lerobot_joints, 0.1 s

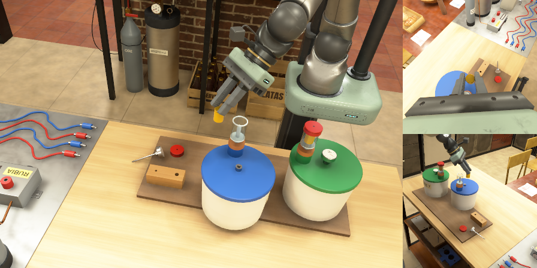R joints 24 14 -1 100 -30 34 -133, 559 -308 300, 40 -49 -77, -78 -63 0, 22. Torso joints 454. Base. Camera 1199 -260 803, -73 -10 -68, -18 98 6
{"j1.pos": 23.7, "j2.pos": 14.1, "j3.pos": -1.1, "j4.pos": 99.7, "j5.pos": -30.1, "j6.pos": 33.8, "j7.pos": -133.1, "grip.pos": 20, "t1.pos": 453.7, "forward.pos": 0.0, "left.pos": 0.0, "turn_left.pos": 0.0}

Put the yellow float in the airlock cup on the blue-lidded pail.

{"j1.pos": 21.3, "j2.pos": 9.7, "j3.pos": 0.0, "j4.pos": 103.3, "j5.pos": -31.1, "j6.pos": 35.3, "j7.pos": -131.3, "grip.pos": 17, "t1.pos": 453.7, "forward.pos": 0.0, "left.pos": -0.2, "turn_left.pos": 0.0}
